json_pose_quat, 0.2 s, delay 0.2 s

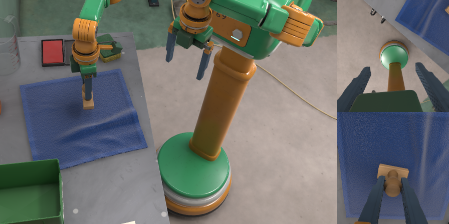R 430 -246 979, 3 -1 -100, 63 78 1, 27. L 330 -11 1169, 0 0 -100, 0 -100 0, 80. Camera 959 266 1910, -53 -25 -81, -56 82 11
{"right": {"position": [0.430, -0.246, 0.979], "rotation": [0.015, 0.332, 0.943, 0.000], "gripper": 0.027}, "left": {"position": [0.330, -0.011, 1.169], "rotation": [0.001, -1.000, 0.000, 0.002], "gripper": 0.080}}

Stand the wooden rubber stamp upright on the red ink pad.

{"right": {"position": [0.395, -0.333, 0.987], "rotation": [0.017, 0.339, 0.941, -0.003], "gripper": 0.020}, "left": {"position": [0.329, -0.012, 1.169]}}
